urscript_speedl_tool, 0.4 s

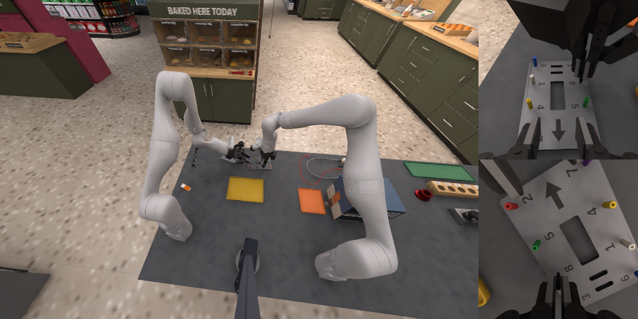R 150 769 577, 0 100 0, 46 0 89, 5. L 45 759 612, 82 58 1, 1 0 -100, 34. Camera 820, 0 78 62, 100 0 0

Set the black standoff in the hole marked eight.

speedl(in_tool([0.000, -0.001, 0.006, 0.00, 0.00, 0.02]), a=5) # right
rq_move(255) # right
speedl(in_tool([-0.010, 0.000, 0.007, 0.00, 0.00, 0.00]), a=5) # left
rq_move(154) # left
